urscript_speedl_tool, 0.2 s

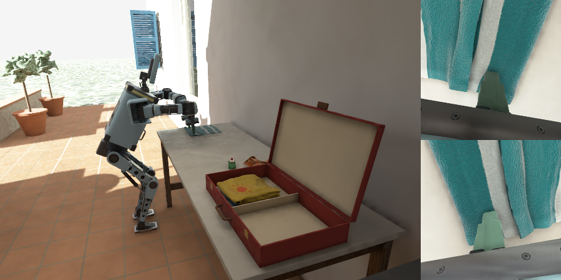R -163 652 2232, 12 99 3, 95 -12 30, 0. L -216 651 2403, 11 99 3, -95 11 -29, 0. Base. Camera 1480, -1 31 95, 100 3 0

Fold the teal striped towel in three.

speedl(in_tool([0.000, -0.003, 0.008, 0.00, 0.00, 0.00]), a=5) # right
rq_move(255) # right
speedl(in_tool([0.003, 0.002, 0.009, 0.00, 0.00, 0.00]), a=5) # left
rq_move(255) # left
set_base([0.000, 0.000, 0.00])
